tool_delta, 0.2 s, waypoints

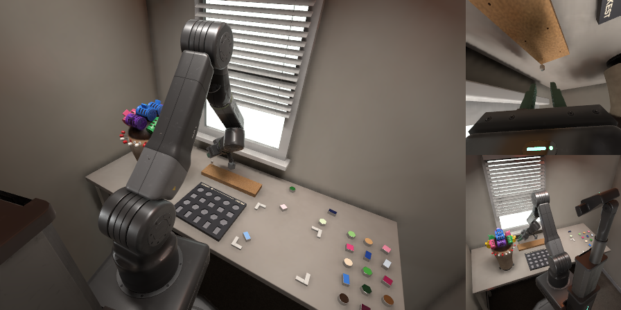R -58 576 860, -41 70 59, -82 1 -57, 28. Base. Camera 672, 4 56 83, 100 -6 0

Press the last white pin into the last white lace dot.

R511499511500498502500 B500500500
